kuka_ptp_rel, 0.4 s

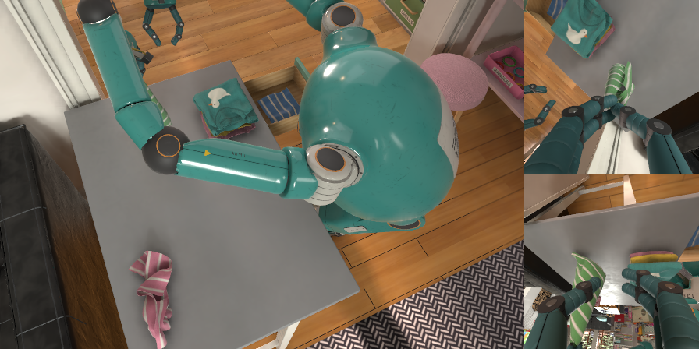R joints 120 69 -70 67 -52 93 1, 602 -192 882, -17 54 -83, -88 -45 -11, 28, tips 0 -23 145, 12 22 146, -12 22 147. L joints 134 45 -60 67 102 -103 -46, 595 35 971, 2 -22 -97, 23 95 -21, 0, tips 0 7 144, 12 -1 145, -12 -1 145. Torso joints 274. Base. Camera 164 685 1740, 8 -49 -87, -98 -19 2

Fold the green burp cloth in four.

R: PTP_REL {A1 -7.83, A2 8.49, A3 4.15, A4 12.86, A5 10.38, A6 -9.41, A7 6.43}
R: GRIP(28.1)
L: PTP_REL {A1 -0.11, A2 6.34, A3 4.66, A4 7.19, A5 4.25, A6 -1.76, A7 2.39}
